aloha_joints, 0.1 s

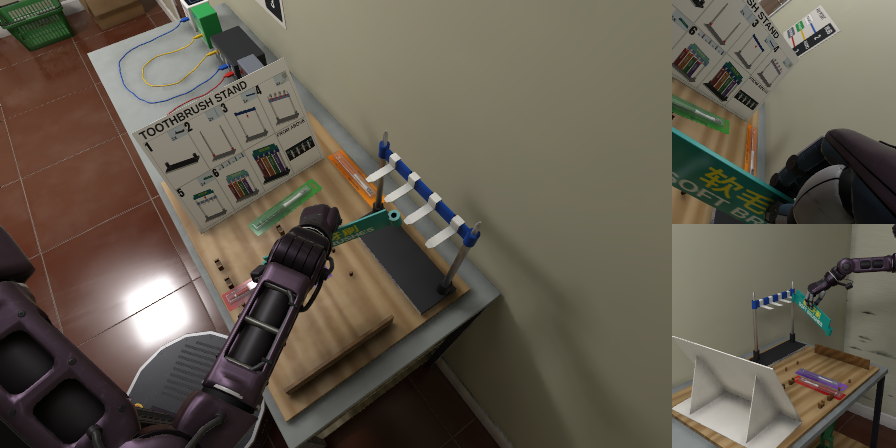R joints -51 51 42 113 72 -39 -35, 324 -453 294, 23 -20 -95, 92 35 15, 0, tips 12 33 104, 21 43 105, 6 46 105, -8 36 47, -18 35 43. Torso joints 924. Base. Camera 14 -584 893, 49 17 -86, 27 -96 -4
[-0.890, 0.883, 0.737, 1.978, 1.264, -0.677, -0.613, 0.00, 0.012, 0.033, 0.104, 0.021, 0.043, 0.105, 0.006, 0.046, 0.105, -0.008, 0.036, 0.047, -0.018, 0.035, 0.043, 0.924, 0.000, 0.000, 0.000]

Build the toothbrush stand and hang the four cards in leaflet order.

[-0.815, 0.870, 0.835, 2.042, 1.069, -0.784, -0.321, 0.00, 0.014, 0.052, 0.096, 0.017, 0.033, 0.101, 0.004, 0.037, 0.100, -0.008, 0.036, 0.047, -0.018, 0.035, 0.043, 0.925, 0.000, 0.000, 0.000]
